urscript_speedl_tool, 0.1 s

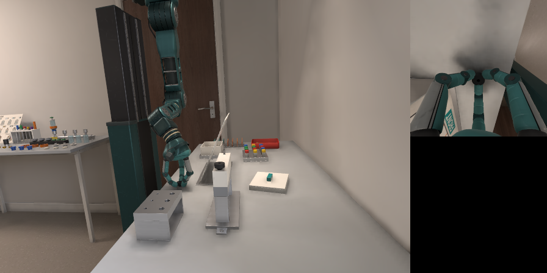R -112 300 777, 0 100 0, -80 0 60, 18, tips 0 -17 151, 14 8 151, -16 9 151. Base. Camera 317, -1 18 98, 100 7 0

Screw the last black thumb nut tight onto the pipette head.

speedl(in_tool([0.001, -0.001, -0.026, 0.00, 0.00, 0.00]), a=5)
rq_move(249)
set_thumb([0.000, 0.000, 0.000])
set_index([0.000, 0.000, 0.000])
set_middle([0.000, 0.000, 0.000])
set_base([0.000, 0.000, 0.00])
